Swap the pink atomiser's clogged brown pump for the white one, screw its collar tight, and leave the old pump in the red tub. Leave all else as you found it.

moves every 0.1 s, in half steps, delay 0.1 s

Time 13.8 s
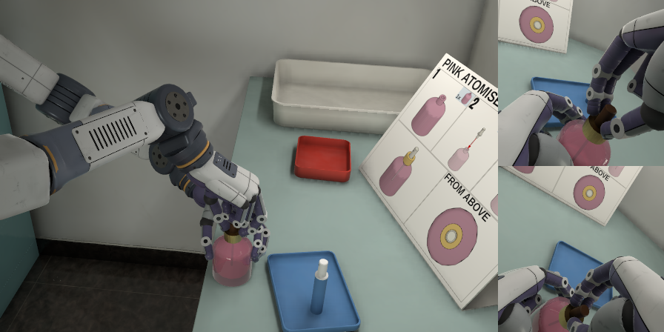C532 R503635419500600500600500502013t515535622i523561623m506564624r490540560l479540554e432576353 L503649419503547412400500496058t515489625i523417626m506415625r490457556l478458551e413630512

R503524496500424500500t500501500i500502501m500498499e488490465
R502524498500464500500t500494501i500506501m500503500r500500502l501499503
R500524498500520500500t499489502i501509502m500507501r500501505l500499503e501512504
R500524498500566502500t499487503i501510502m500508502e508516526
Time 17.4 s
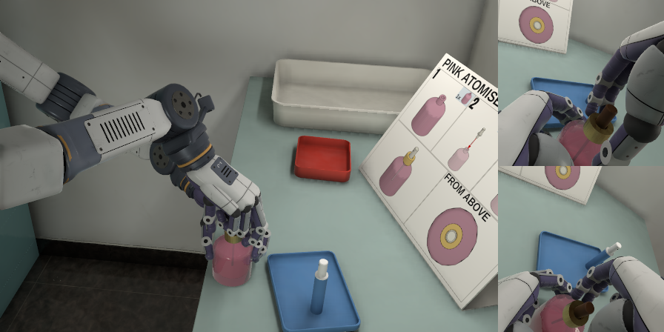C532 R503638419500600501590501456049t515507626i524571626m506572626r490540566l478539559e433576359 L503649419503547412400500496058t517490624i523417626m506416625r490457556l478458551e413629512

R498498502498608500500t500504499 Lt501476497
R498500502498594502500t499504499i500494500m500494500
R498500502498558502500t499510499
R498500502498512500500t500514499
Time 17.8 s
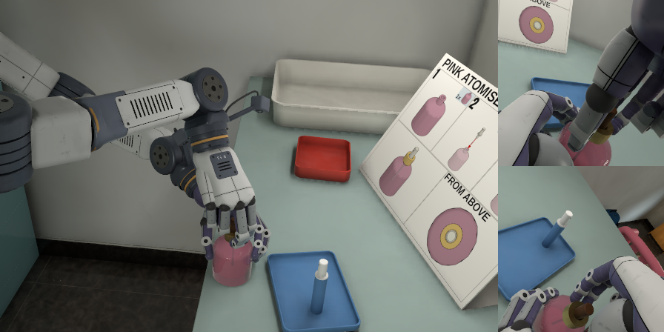C532 R503637419500600501541501409037t515514625i524566626m506566626r490540566l478539559e434578382 L503649419503547412400500496058t516490624i523417626m506416625r490457556l478458551e413629512

R498500500498458500500t500513499
R500500498500420500500t501508498i499492498m500493498r500500499l501500499
R500500498500396500500t502517494i498485495m500487495r500500497l501501498e502490374
R500500500502388500500t501514495i498487496m500489495l501501497
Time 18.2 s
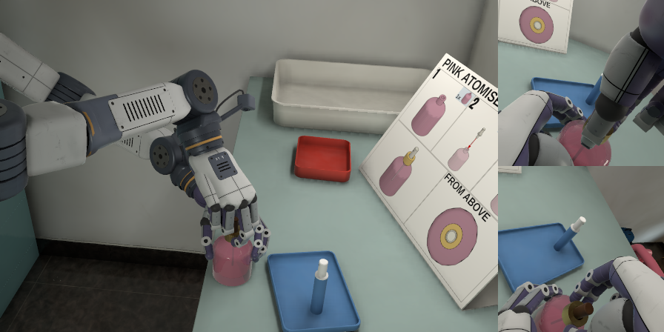C532 R503637419500600500568500427023t515526624i524564626m506564626r490540566l479539559e434577376 L503649419503547412400500496058t516490624i523417626m506416625r490457556l478458551e413629512

R498500502502384500500t501516495i498487496m500489496r500500497
R498498502502382500500t501518495i498486496r500500497l501500498 Lt501476497i500512499
R498498502502386500500t501519495m499489496r500500497l500500498
R497500504502394500500t501516495i498487496r500500497l500500498e484484440
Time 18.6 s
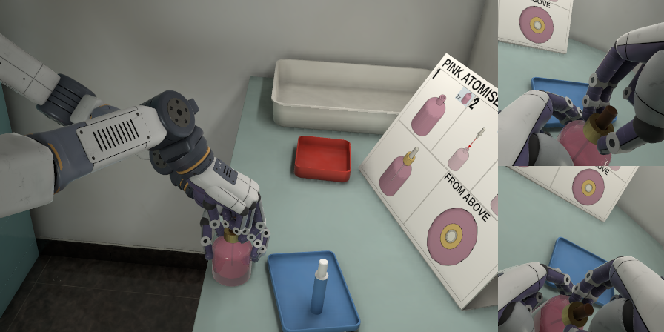C532 R503637419500600499600500499021t516527623i525563626m507563625r490540562l479540556e432575353 L503649419503547412400500496058t515491624i524418626m506416625r490457556l478458551e413630513

R500500502502418500500t501508498i498494498m500495498r500500499l500500499e490472466 Le502496500
R500498502502454500500t501500500i499500500m501500500r500500502l500500501
R498500502502504500500t501498500i500503500m501502500r500500502e498504498
R498502502502554500500t500496500i500504500m500504500e503530515
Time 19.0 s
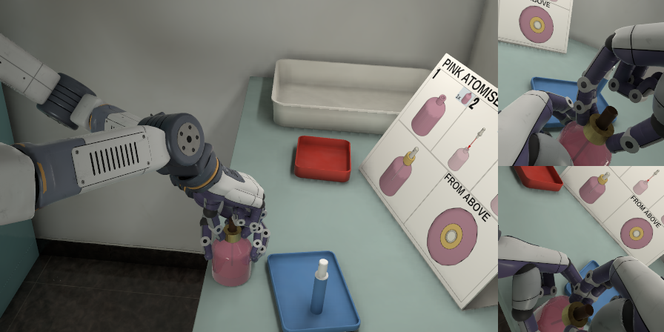C532 R503637419500600499590500544023t515526624i524564626m507564626r490540562l479540555e430571345 L503649419503547412400500496058t515491624i524418626m506417625r490457556l478458551e413630513

R500502502500588500500t500494500i500508499m500508499r500500501l501500502
R502500500500608500500t500496500i499508499m500507499r500500502l500500502
R504498501500618500500t500499500i499505499
R504498501500622500500t500501501i500501500m500501500r500500502l500500502
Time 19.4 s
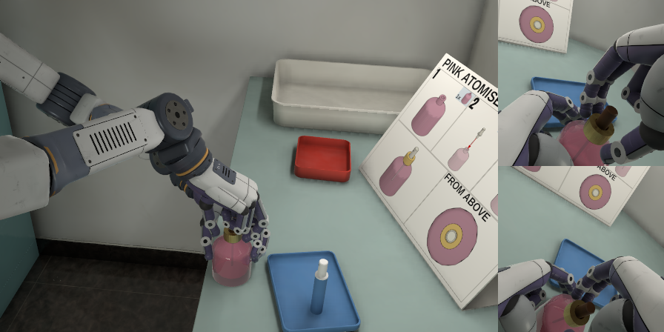C532 R503637419500600500599500485036t515521624i524572625m507572625r490540564l479540557e432575352 L503649419503547412400500496058t515491624i524418626m506416625r490457556l478458551e413629512

R502500500498622500500t500505501i500496500m499496500r500500502l501499502
R502500500498616500500
R500500502498606500500t500505500i500496500m500495500
R498500502498574500500t500504500i500496500m500495500
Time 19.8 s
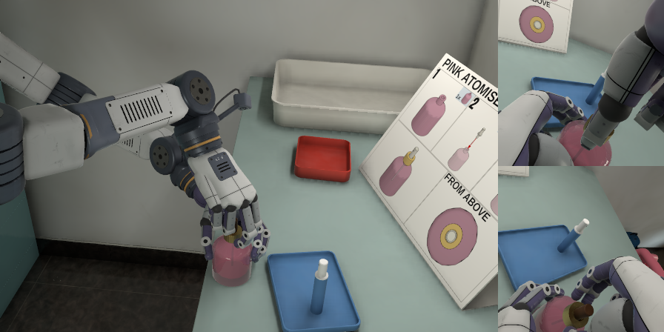C532 R503637419500600501558501419029t515525625i524569625m506569625r490540566l479539559e434576374 L503649419503547412400500496058t515491624i524418626m506416625r490457556l478458551e413629512

R498500500498532500500i500496500
R500500498498478500500i499500500m500499500
R500500498500430500500t501517495i499494498m500493497r500500498l500501499
R500500498500402500500t502526490i498489496m500489495r500500497l500500497e505490381
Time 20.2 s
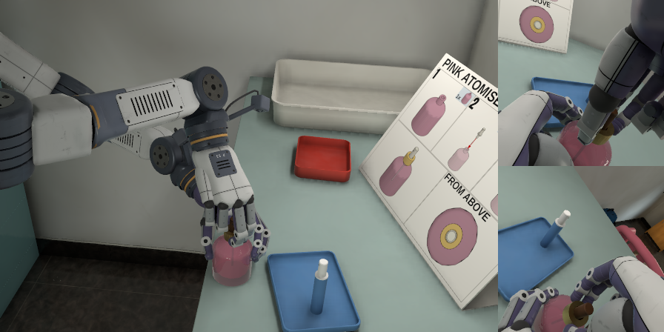C532 R503637420500600500550500413025t516527625i523567625m506567625r490540566l479539559e434577383 L503649419503547412400500496058t515490624i524418626m506416625r490457556l478458551e413629512

R500500498500388500500t502525491i499489497l501500497
R500500498500384500500t502526490i499487497m499487495r500500497l501500497
R500500498500382500500t502528489i498486496m499486494r500500497l501501498
R500500500502386500500l500500498
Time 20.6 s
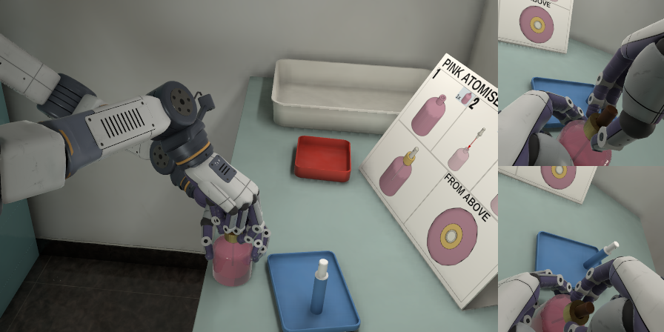C532 R503637419500600499596500473020t516530624i524565625m506566625r490540562l479539556e433575360 L503649419503547412400500496058t516490624i524418626m506416625r490457556l478458551e413630513

R500500500502392500500t501525491i498488497m500488496r500500497l500500498e482492432 Lt501475497m500511498
R502500500502406500500t500515495i499493498m500493497r500500499l500500499e486476455
R502498500502442500500t500504499i500498499m500498499r500500501l500500501
R502500500502486500500t501498500i500501500m500501500
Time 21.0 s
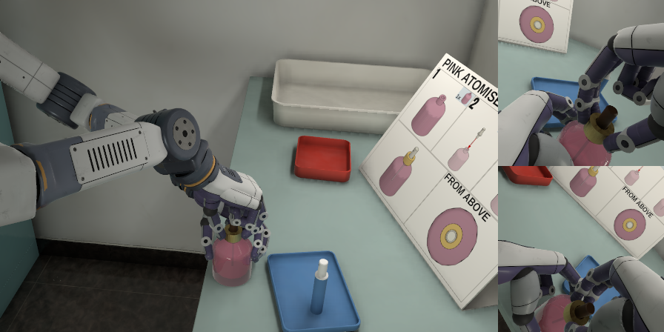C532 R503637419500600499592500540021t516530624i523566625m505566625r490540560l479540554e430572346 L503649419503547412400500496058t516490624i524418626m506416625r490457556l478458551e413629513

R500500502500540500500t501497500i500504500m500503500e502524511
R500500502500578500500t501496500i500505500m500505500
R502500500500604500500
R504500501500616498500t500496500i500501500m500502500
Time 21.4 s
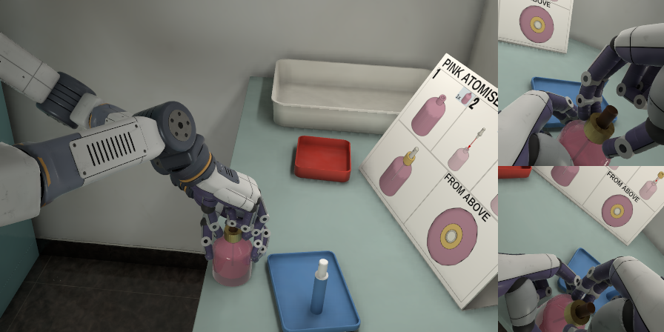C532 R503637419499600500599501511029t516526624i524570625m505570625r490540561l479539555e431574348 L503649419503547412400500496058t516490624i524418626m506416625r490457556l478458551e413629512

R502500500498622498500t499497500r500500502l500500502
R502500500498620500500t499503500i500498500m501498500r500500505l500500504
R502498500498614500500i500497500m501496500
R500498502498608500500i500497500
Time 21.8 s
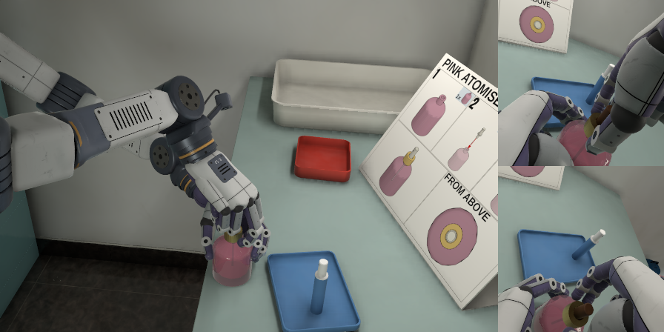C532 R503637419500600501576501435030t516525624i524570625m506570625r490540565l479539558e434575366 L503649419503547412400500496058t516490624i524418626m506416625r490457556l478458551e413629512

R498500502498586500500t500499500i500497500m500496500
R498500500498546502500i500497500m500497500
R500500498498494502500t501509498m500496499r500501499
R500500498500442500500t502526492i499490497m499489496r500500497l500500498e509498424
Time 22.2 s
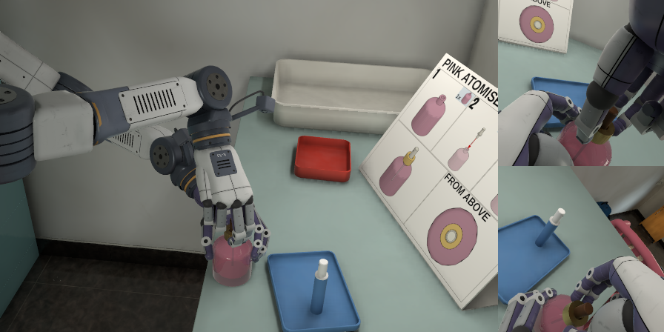C532 R503637419500600500538500408026t515525624i524567625m506566625r490540566l479539559e433577386 L503649419503547412400500496058t516490624i525418626m506416625r490457556l478458551e413629512

R500500500500408500500t504540483i498482494m499483492
R500500498500390500500t504538482i497481493m499482491r500500497l501500497 Li498512499
R500498498500386500500t504537483i497481493m500482492r500500497 Lt501474496i498513498
R500500498502382500500t503532486i497483494m500483493r500500497l501501498 Lt501473496m500512497
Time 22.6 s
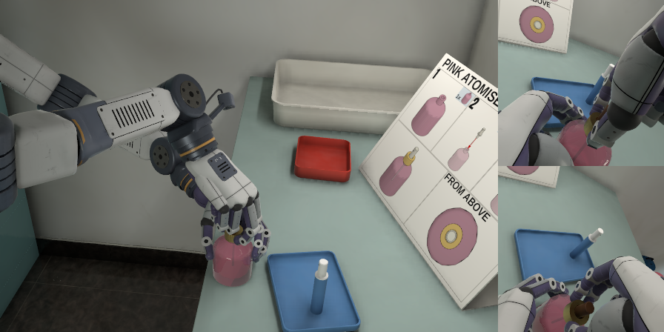C532 R503637419500600499586500448020t516531624i524565625m505565624r490540563l479539557e434576368 L503649419503547412400500496058t516490624i524417626m506416625r490457556l478458551e413630513

R500500500502384500500t502528489i498486496m500486495r500500497l501501498
R500500500502388500500t502523492i498489497m500489496r500500497l500500498
R500500500502398500500t501516495i499492498m500492497l500500498e487480449
R502500500502430498500t500506499i500497499m500497499r500500501l500500501 Lt501474496e500496500
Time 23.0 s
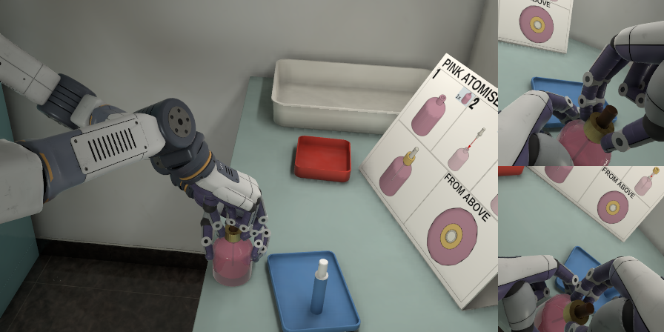C532 R503637419499600499597501524020t516530624i523566625m506565625r491540559l479540554e431574349 L503649419503547412400500496058t516490624i524418625m507416625r490457556l478458551e413630513

R502500502502468498500t500499500i500501500m500501500
R500500502t500498500i500503500m500503500
Rt500496500i500505500m500505500
Rt500493500i500506500m500506500r500500502l500500502
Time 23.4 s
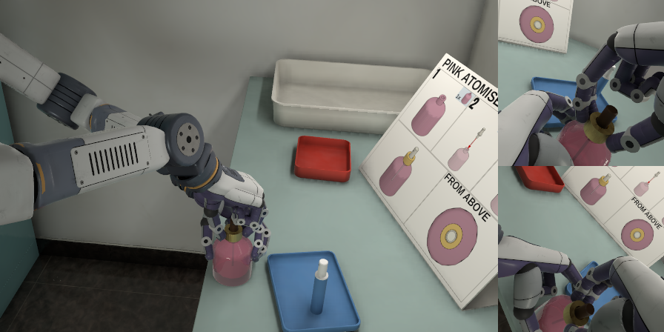C532 R503637419500600500589500545025t515527624i524568625m506568625r491540561l479540555e430571345 L503649419503547412400500496058t516490624i524418625m507416625r490457556l478458551e413629513

R502500500500500500500t500494500i500503500m501505500l500499502
Rt500497500m501501500l500499503
Rr500500502 Lt501475497i499512499
R500500498500516500500l500500502e500506502
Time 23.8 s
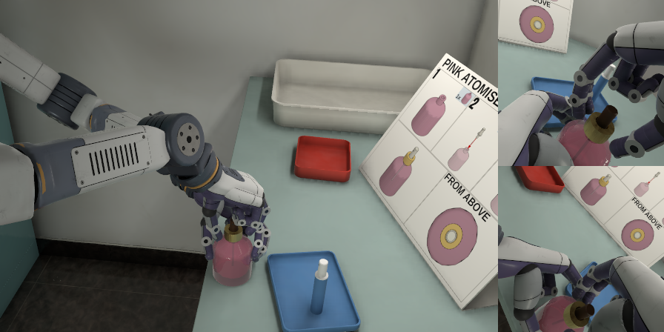C532 R503637419500600500589500545035t515522624i524572625m506572625r491540563l479539558e430571345 L503649419503547412400500496058t516490624i524418625m507416625r490457556l478458551e413630513

R500502498500552500500r499500502e503522515 Le500500500
R500502500500586500500r499500502
R500502502500606500500 Lt501474496i499513499m499511498
R504496503498616500500
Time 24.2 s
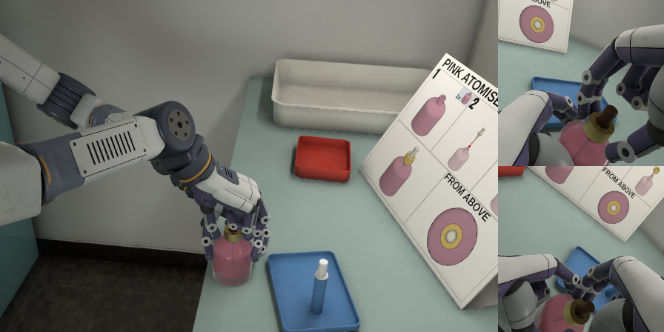C532 R503637419500600501600500506035t515522624i524572625m507572625r490540565l478539559e431574348 L503649419503547412400500496058t516490625i524417625m507416625r490457556l478458551e413630513

R502498502498620500500
R500500502498620500500t500505500i500496500m500495500
R500500500498614500500
R500500500498606500500i500496500
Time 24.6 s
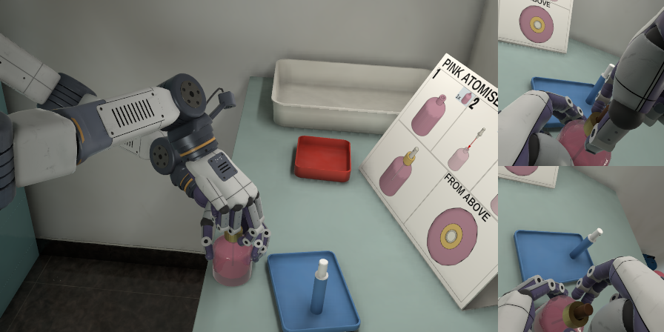C532 R503637419500600501573501432031t515524624i524570625m507569625r490540566l478539559e434575367 L503649419503547412400500496058t516490624i524417625m506416625r490457556l478458551e413630513

R500500502498576502500t500504500i500496500m500497500
Rt500504499i500499500
R500500500498484500500t502520494i499492498m499490497r500501498l501500498
R500500498500436500500t503532487i498486495m499484493r500500497e507502414 Lt500476497i499512499
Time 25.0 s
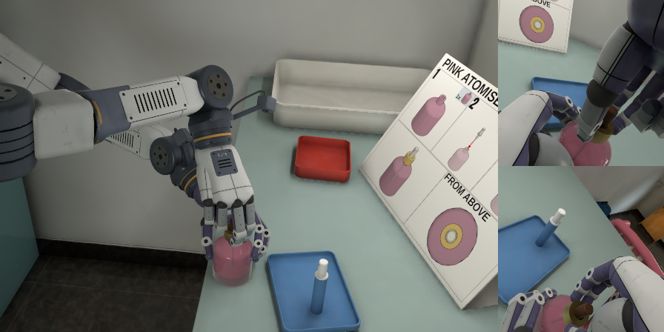C532 R503637420500600500539500408024t515528624i524567625m507567625r490540566l478539559e433577386 L503649419503547412400500496058t516490624i524417625m506416625r490457556l478458551e413630513

R500500498500406500500t503530488i498485495l501500497
R500500498500392500500t503532486i498484494m499483492r500500497
R500498498500384500500t503531487i498485495r500500497l501500498e489492378
R500498498502382500500t502528489i498486496m500485494l500500498
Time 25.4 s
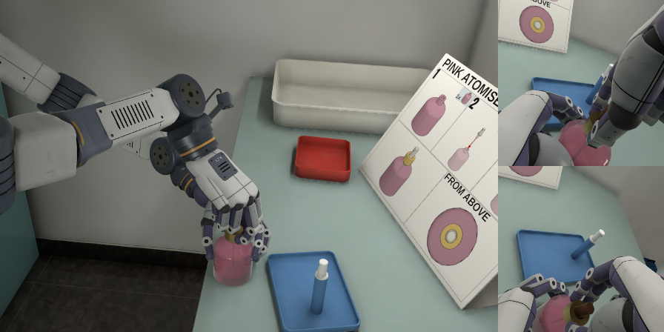C532 R503637420500600499587500450020t516530624i524565624m505565625r490540562l479539556e434576367 L503649419503547412400500496058t515490625i524417625m506416625r490457556l478458551e413629513

R500500498502384500500t502524491i498488497m501487495r500500497l500500498
R500500500502390500500t501521493i498491498m501489496l500500498
R500500502502400498500t501514495i498494498m500492497e487474449 Lt501474496i499513499m500512498
R500500502502434498500t500505499i499498499m499497499r500500501l501500500
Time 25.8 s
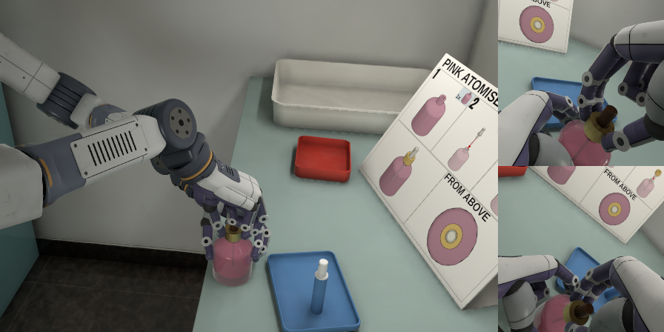C532 R503637419499600499597501525020t515530624i524565625m506565625r490540559l479540554e431575348 L503649419503547412400500496058t515490625i524417625m506416625r490457556l478458551e413629513

R500500500502476498500t500499500i501501500m499500500l500500501
R500500502502528500500t500497500i501503500m500503500e501520506
R500500500500570502500t500496500i501505500m500505500l500500501 Lt501476497
R502500500500596500500t500494500i500506500m501506499r500500502l500500502e514516549
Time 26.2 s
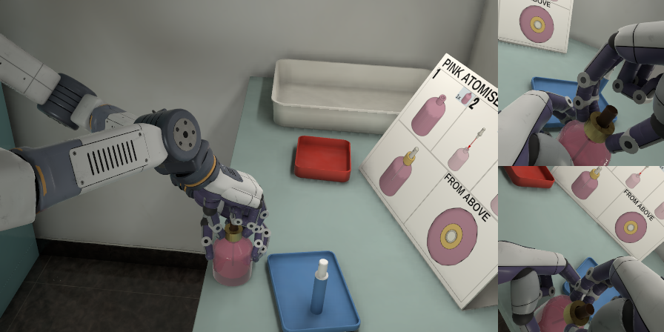C532 R503637419500600500595500531025t515527624i525567625m506568625r490539560l478540555e430573345 L503649419503547412400500496058t515490624i524417625m506416625r490457556l478458551e413630513

R504500501498610500500i499503501m501505500r500501504l501499504
R502500500500620500500m501501500
R502498500498622498500r500501503l500500502 Lt501475496
R502498500498618498500t500504500i500494499m500495500r500500502l500500502
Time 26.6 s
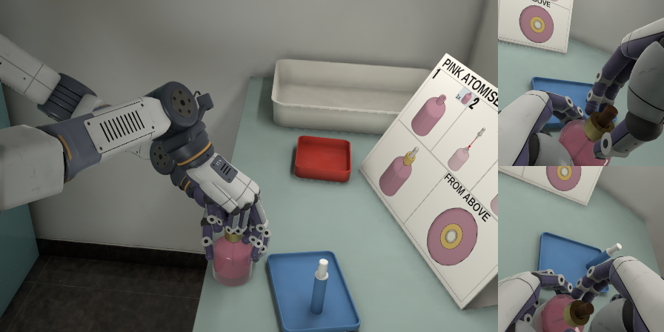C532 R503637419499600501590501457035t515522624i524572626m507572625r490540564l479539558e433576359 L503649419503547412400500496058t515490625i524417625m506416625r490457556l478458551e413630513

R502498500498610500500i500494499m500495500r500500502
R500500500498596502500i500494499m500495500
R498500500498558502500t500503500i500497500m500496500
R498498500498512500500i500501500
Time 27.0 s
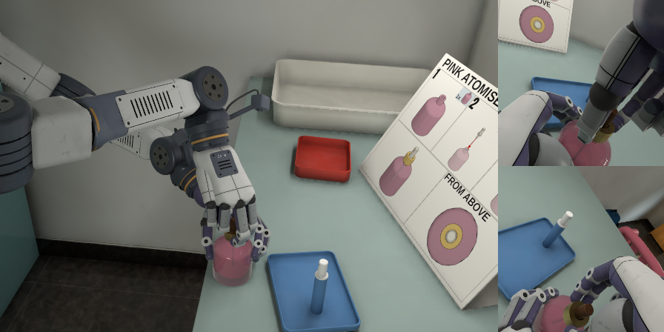C532 R503637420500600501541501409026t515526624i524566625m507567625r490540566l479539560e434578382 L503649419503547412400500496058t515490624i524417625m506416625r490457556l478458551e413630513

R500498498498458500500t500503500m499500500 Lt501476497
R500500498500420500500t501508498i499496499m499495498r500500499l500500499
R500500498500396500500t502521493i498488497m499489495r500500497l501500497e502490376
R498500498500388500500t503531487i497483495m500484493 Lt500477497i499512499m500511499
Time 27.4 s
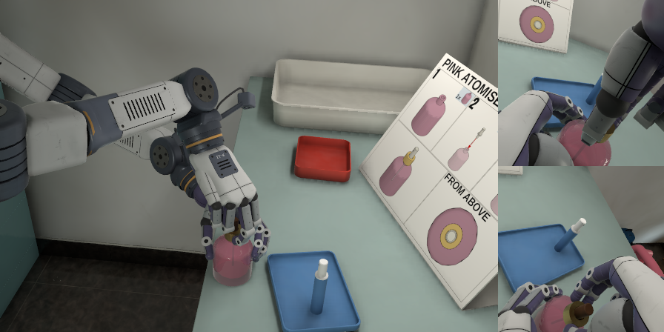C532 R503637420500600500568500427023t516528624i524566625m506566625r490540566l479539559e434577376 L503649419503547412400500496058t515490624i524417625m506416625r490457556l478458551e413630513

R500498500500384500500t502532486i497483494m500484493r500500497
R500498500502384500500t502533485i497482494m500484493r500500497l501500497
R500498500502386500500t501531487i498483494m499485494
R500500500502392500500t501528489i498484495m500486495r500500497e483486436
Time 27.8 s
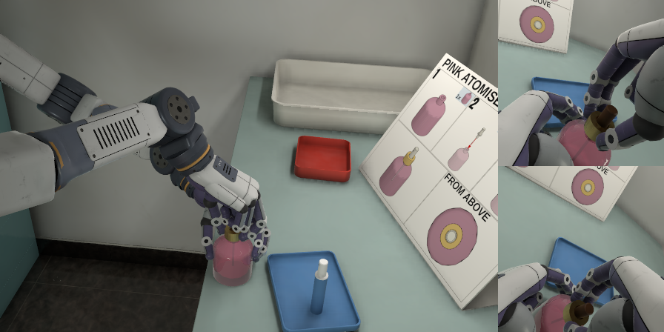C532 R503637419499600499600501498020t517530623i523565625m506565624r490540562l479539556e432575354 L503649419503547412400500496058t515490624i524417625m507416625r490457556l478458551e413630513

R500498500502416498500t500514496i499492498m500493498r500500499e487474459 Lt501478497
R502498500502454498500t501500500i499500500m501500500r500500501l500500501 Le500498498
R500500502502504500500t501498500i500502500m500502500e498504498 Lm499510498
R500502500502554502500t500496500i500504500m500504500e505514517 Li499511499
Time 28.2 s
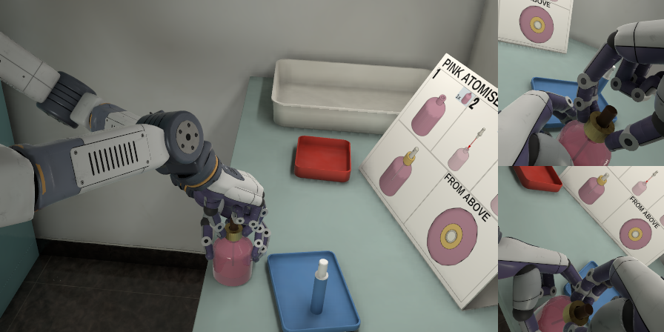C532 R503637419501600499590500544022t517528624i523566625m506565625r491540561l479539555e430572345 L503649419503547412400500496058t516490624i524417625m507416625r490457556l478458551e413629513

R500500502502588500500t500496500i500504500m500504500r500500501l500500501
R502500500500602500500t500497500m500502499
R502498500498606500500t499502500i500499500m500498500r499500504l500500504 Lt501476497i498512499m500511498
R504498501498608500500t500516497i499491499m500492498r499501502l500501502
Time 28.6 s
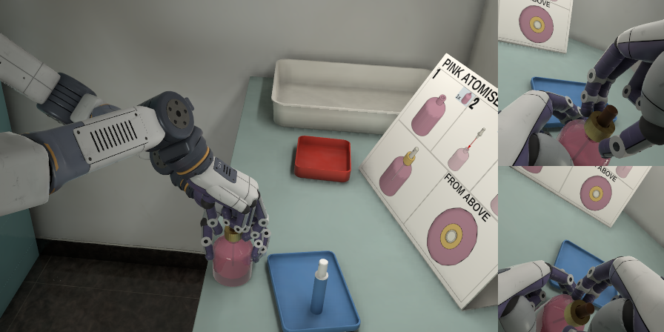C532 R503637419499600501599501487030t517525624i523570625m506570625r491540562l479539556e432573352 L503649419503547412400500496058t516490624i524417625m506416625r490457556l478458551e413629513

R502500500498588498500t502531490i499484496m500485495r499501499l500501499
R500500500498548498500t499500500i501500500m500499500r500500501l500500501
R500500498498498500500t502514496i499493498m500492497r501500500l501500500
R500500498498446500500t504529488i498485495m499485494r500500498l500500499 Lt501475497i499513499m499512498
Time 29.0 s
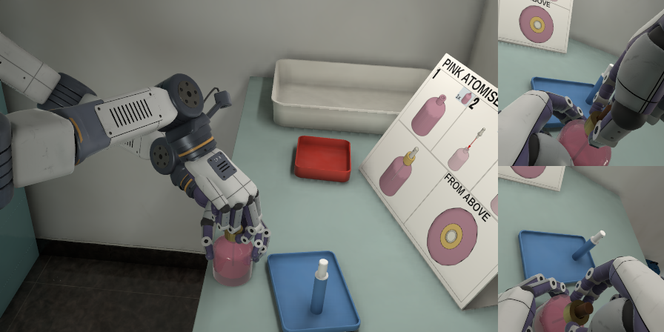C532 R503637420500600501582500443022t515529623i524567625m506567625r490540564l479539558e434574366 L503649419503547412400500496058t516489624i524417625m507416625r490457556l478458551e413629512

R500500498500412500500t505536483i497482493m499482491l501500497
R500500498500398500500i497481493m500482492
R500498500500398500500t503533485i497482494m500483493r500500497l501501498 Lt501474496
R500498500502398500500t503531487i498483495m500484494l500501498 Lt501473495i499515498m500513497
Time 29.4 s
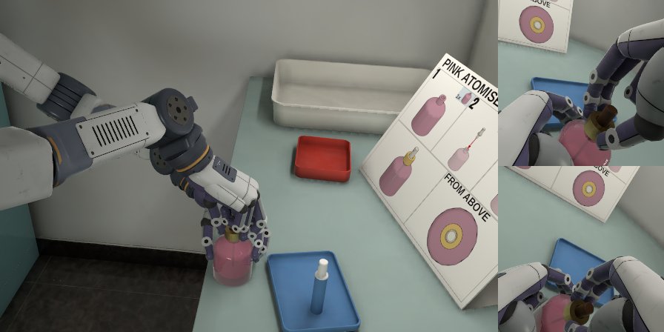C532 R503637419500600499600500498020t517531623i524566625m506565624r490540561l479539556e432573354 L503649419503547412400500496058t516489625i524417625m506416625r490457556l478458551e413629513

R502496502502414500500t502526490i498486496m500487495r500501497l500500498 Lt501472495m500514497
R502492500502450498500t502522492i498488497m501488496r500501497l500500498e495492481
R502490502t501518494i498491497m501491497l500501498e501482496 Lt501474496i499514499m500513498
Rt501513496i499493498m500493498r500501498l500501498e500484500 Lt501475497i499513499m500512498e500498500
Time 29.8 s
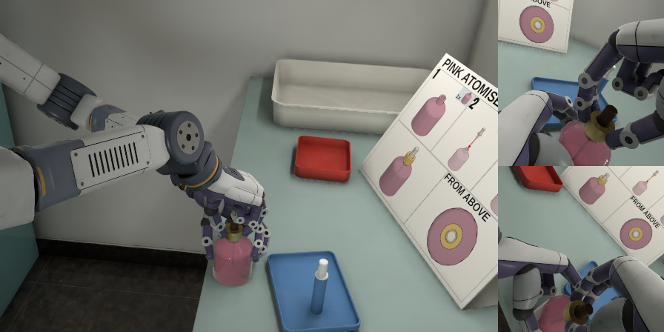C532 R503636419500600500589500545020t516530624i524566625m506566625r490541558l479540553e430572345 L503649419503547412400500496058t516489624i524417625m506416625r490457556l478458551e413630513

Rt500510497i499494498m500494498 Lt500477497i499512499m499511498
Rt500509498i499495499m500495498r500501499l500501499 Lt500478497i498511499m499510498
hold
Lt500479497
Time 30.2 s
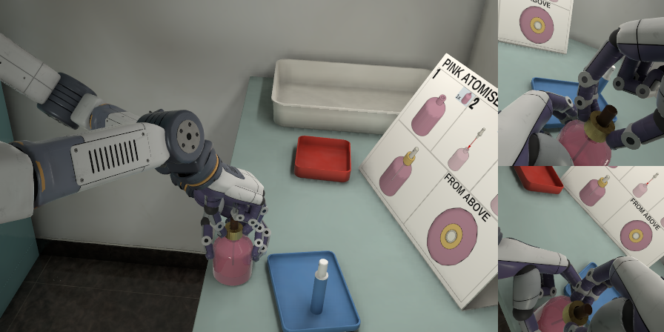C532 R503636419500600500589500545022t516529624i524566625m506566625r490542556l478541551e430571345 L503649419503547412400500496058t516490625i524417625m506416625r490457556l478458551e413629513

Rt500504499i500498499m500498499 Lt500478497
Rt500499500i500501500m500501500l500499500 Lt500477497i499512499m500511498
Rt500497500i500503500m500503500 Lt500475496
Rt500496500i500505500m500505500 Li499513498m500512498
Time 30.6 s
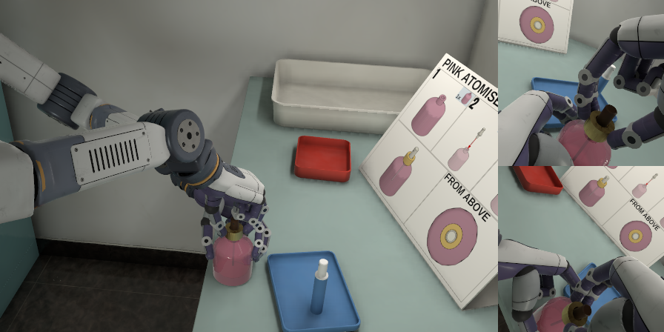C532 R503635420501600500589499545024t516527624i524567625m506567625r490542556l478541551e430571345 L503649419503547412400500496058t516490624i524417625m506416625r490457556l478458551e413629513

Ri500504500
Rt500497500r500499501l501500501 Li499513499
Rr500499504 Lt500477497i499512499m500511498
Rt500498500l501499505
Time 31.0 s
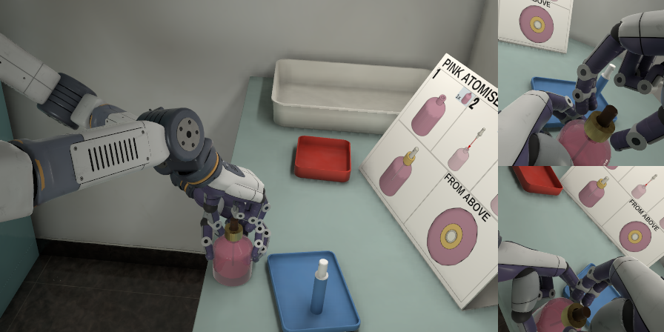C532 R503635420501600500589499545032t516524624i524571625m506571625r490542557l478541552e430570345 L503649419503547412400500496058t515489624i524417625m506416625r490457556l478458551e413629513

R500502498500526502500i500501500r500499507l500499504 Lt500478497m500510498
R500504498500558502500t499499500 Lt500479497i499511499
R500502502500580500500r500499505l500500502 Lt500479498m499510499
R500504502498588500500
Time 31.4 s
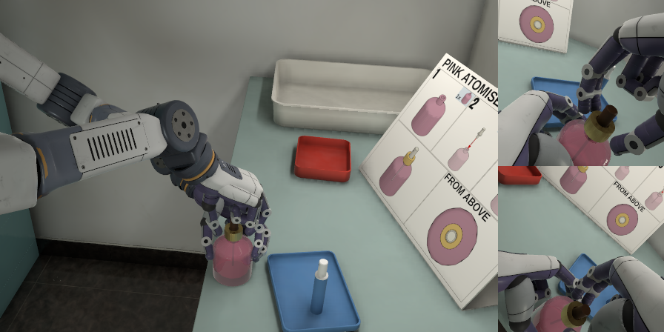C532 R503635419499600500598500521034t515523624i524572625m506572625r490540564l478540556e431569347 L503649419503547412400500496058t515489624i524417625m507416625r490457556l478458551e413629513

R500504500498590500500l500500502 Lt500478497
R502504500498590500500t500502500i500498500m500497500l501499503 Lt501476497i499512499m500511498
R500504500498592500500t500505500i500495500m500495500 Lt501475496i499513499m500512498
R500504502500590500500m500495500
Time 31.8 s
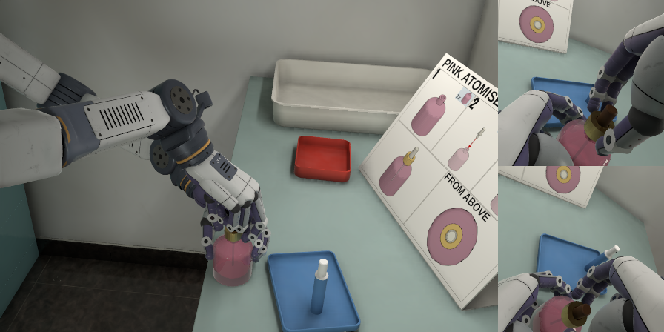C532 R503636419500600500592500460032t515523624i524571625m506570625r490540566l479539559e434569359 L503649419503547412400500496058t515490624i524417625m506416625r490457556l478458551e413629513

R500504502500564500500t500504500i500495500m500495500
Rt500505499m500497499 Lt501476497
R500502498498478502500t502519494i499491497m500490496r500501498l500501498
R498502498498434502500t504532487i498485495m499484493r500500497l500500497
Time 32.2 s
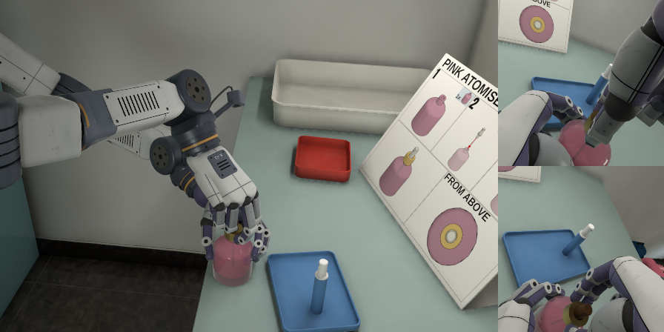C532 R503636420500600501572500431023t515528624i524566625m506566625r490540566l479539560e435571372 L503649419503547412400500496058t515489624i524417625m506416625r490457556l478458551e413630513

R500500498500408500500i498485494 Lt500478497i499512499m499511498
R500500500500402500500t502529488i498485495r500500497l501500497
R500500500500400500500t501527489r500500497
R500500500502402500500t501525491i498488496m501488495l501501498
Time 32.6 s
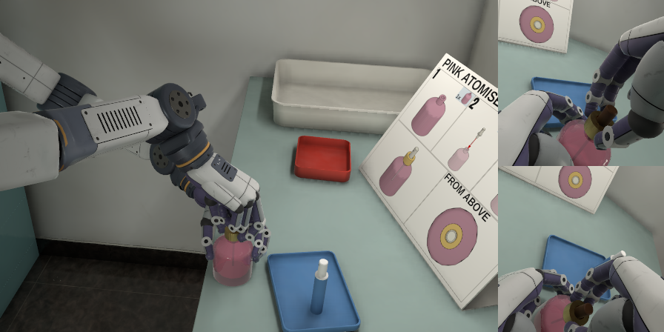C532 R503637419500600499599500485019t516530623i524565625m505564625r491540562l479539556e433569358 L503649419503547412400500496058t515489624i524417625m506416625r490457556l478458551e413629513

R500496500502428498500t500521493i498490497m501490496r500500497l500500498
R500492500502464498500t500517495i498492498m501492497l500500498
R500490502t499514496i499493499m500493498r499500497l500500498
Rt499511497i499494499m500494498l500501498
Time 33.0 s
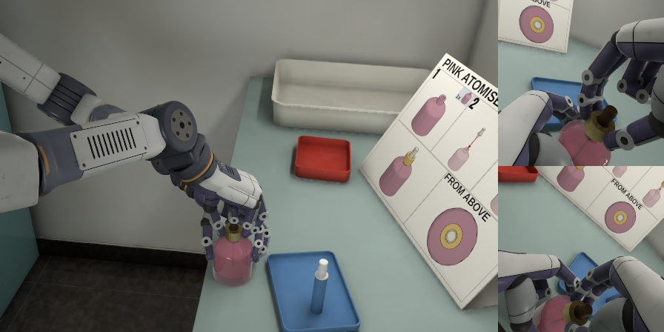C532 R503636419500600500597500526021t516530624i524566625m506565625r491540559l479540553e431569348 L503649419503547412400500496058t515490624i524417625m506416625r490457556l478458551e413630513

Rt499509498i499495499m500494498r499501498
Rt499507498i499496499m501495498
Rt499505499i500497499m501496499l500501499
Rt499504499i500498499m500498499
Rt500501500i500499500m499499500l500500501
